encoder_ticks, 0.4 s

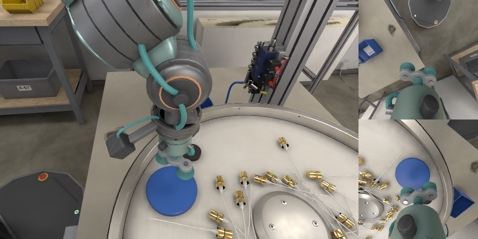R joints 148 21 -66 108 -27 -36 -48, 303 -633 277, 1 0 -100, 1 100 0, 40. L joints 150 -5 57 88 50 -61 7, 457 -36 445, 0 0 -100, 0 100 0, 40. Torso joints 626. Camera 136 -751 594, 59 40 -70, 60 -80 4
3736,2286,1295,3281,1737,1633,1500,40,3759,1991,2696,3052,2622,1352,2133,40,626

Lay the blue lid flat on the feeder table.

3742,2306,1260,3280,1733,1635,1464,40,3759,1991,2696,3052,2622,1352,2133,40,626
